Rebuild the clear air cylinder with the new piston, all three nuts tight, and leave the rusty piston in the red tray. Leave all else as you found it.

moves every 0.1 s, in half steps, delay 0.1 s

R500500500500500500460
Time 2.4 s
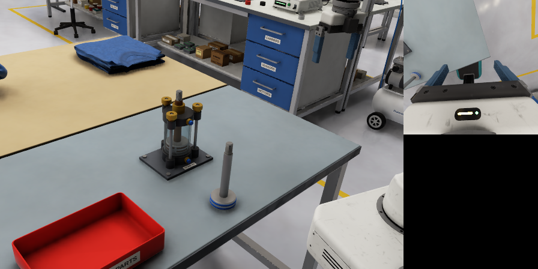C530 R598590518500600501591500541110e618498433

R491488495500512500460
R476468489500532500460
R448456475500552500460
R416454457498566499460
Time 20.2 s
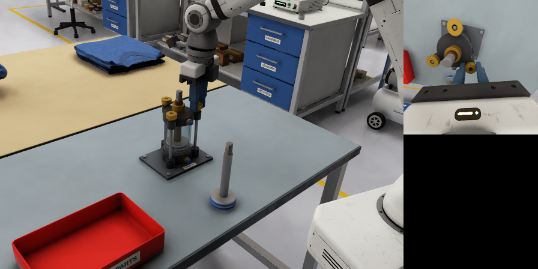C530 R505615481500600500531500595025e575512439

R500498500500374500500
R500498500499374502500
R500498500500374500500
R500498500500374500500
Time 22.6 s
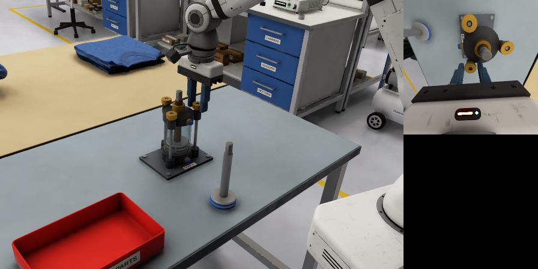C530 R505615481499600500445499583032e576512439

R500500500500626500500
R500500500498626499500
R500500500498626499500
R500498500500626500500
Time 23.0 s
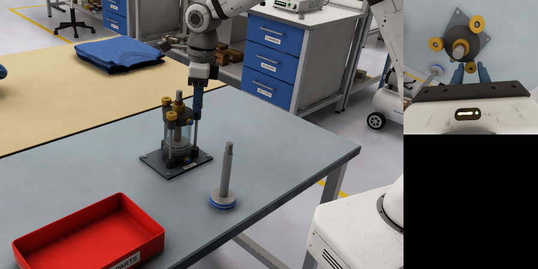C530 R505615481499600500531500595032e576512439

R500500500501626498500
R500500500500626500500
R500500500500626500500
R500498500500626500500
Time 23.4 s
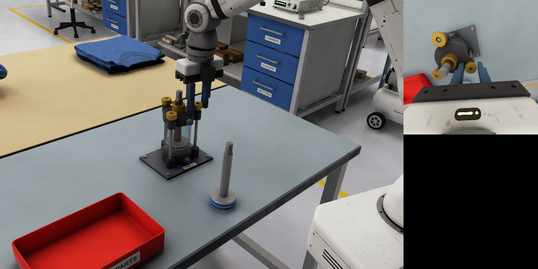C530 R505615481500600500594500535032e576512439

R501498498500626500500
R500500500500626500500
R500500500500626500500
R500500500500626500500
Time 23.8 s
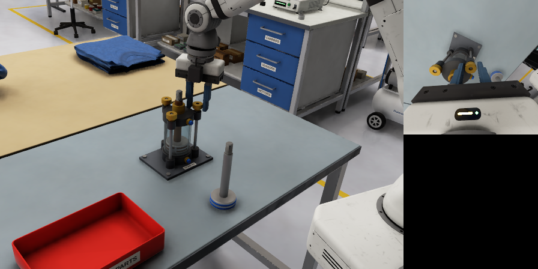C530 R505615481500600500586500448032e576512439

R500500500500626500500
R500500500500618500500
R500500500500576500500
hold
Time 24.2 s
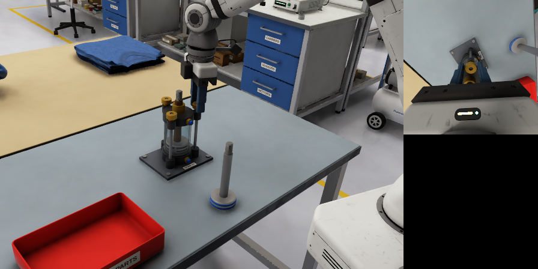C530 R505615481499600500518500402032e576512439

hold
R500498500500500500500
hold
R500500500500500500468
hold
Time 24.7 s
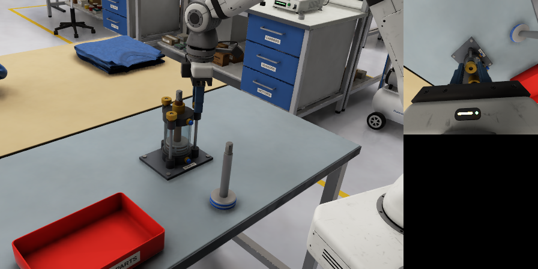C530 R505615481499600500513500401029e576512439

R501500498500492500500
R502500501500450500500
R502500501500404500500
R502498501500380500500
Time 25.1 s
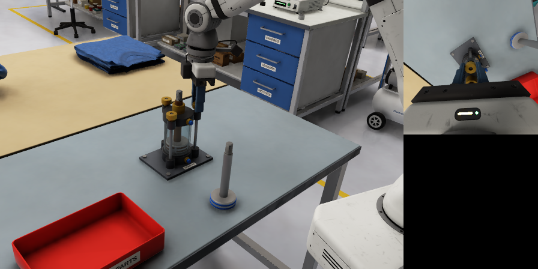C530 R505615481500600500545500411025e576512439

R502498501500374500500
R502500501500374500500
R502500501500372500500
R500500500500372500500
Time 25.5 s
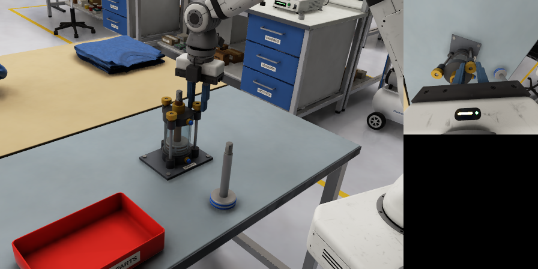C530 R505615481500600500598500479025e575512439

R500500500500374500500
R500500500499374502500
R500500500499374502500
R500500500500374500500
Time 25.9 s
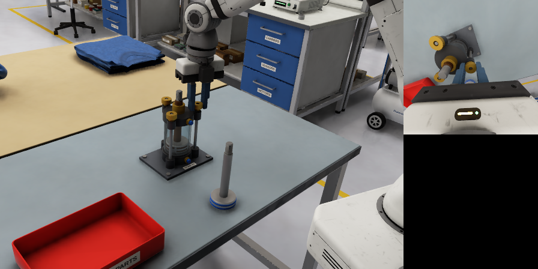C530 R505615481500600500577500564025e576512439

R500498500500374500500
R500498500498374499500
R500498500498374499500
R500498500500374500500
